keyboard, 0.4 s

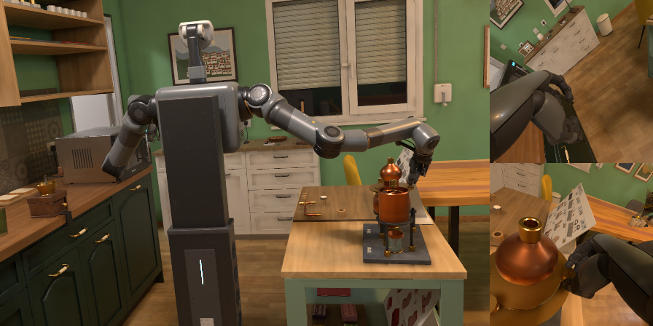R 596 455 1685, -25 96 14, 51 0 86, 15, tips 15 31 123, 25 64 124, 6 61 123, -13 40 63. L -456 295 2175, 0 100 0, -22 0 -98, 17, tips 17 -23 108, 26 -69 109, 6 -44 75, -13 -40 67. Base. Camera 1464, -2 20 98, 100 8 0

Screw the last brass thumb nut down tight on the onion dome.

R> f2 i6 e37 j5 x14 thumb 0 -12 5 index 1 6 3 middle 0 6 3 ring 0 0 -2
